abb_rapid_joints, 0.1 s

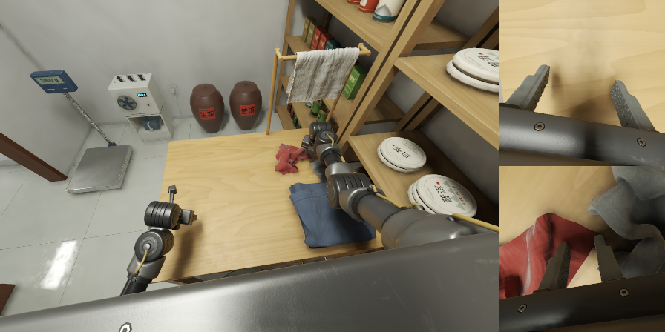R joints 39 10 3 46 1 -75 30, 662 -409 824, 16 -13 -98, -63 -78 0, 31. L joints -4 12 -23 118 10 -91 0, 416 205 854, 33 1 -94, -24 -97 -9, 78. Torso joints 868. Base. Head -9 54. Camera 122 -11 1553, 58 -9 -81, -15 -99 0
T_ROB_R: MoveAbsJ [38.6,10.2,2.8,46.4,0.6,-75.3,30.4], vmax, fine, tool0;
T_ROB_R: g_MoveTo 31.3;
T_ROB_L: MoveAbsJ [-4.5,11.5,-22.9,117.5,10.5,-91.3,0.2], vmax, fine, tool0;
T_ROB_L: g_MoveTo 77.8;
Set_torso [867.7];
Set_base [0.0,0.0,0.0];
Set_head [-8.5,54.4];

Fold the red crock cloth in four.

T_ROB_R: MoveAbsJ [39.0,10.2,2.7,45.1,0.6,-74.5,30.4], vmax, fine, tool0;
Set_head [-8.6,54.3];
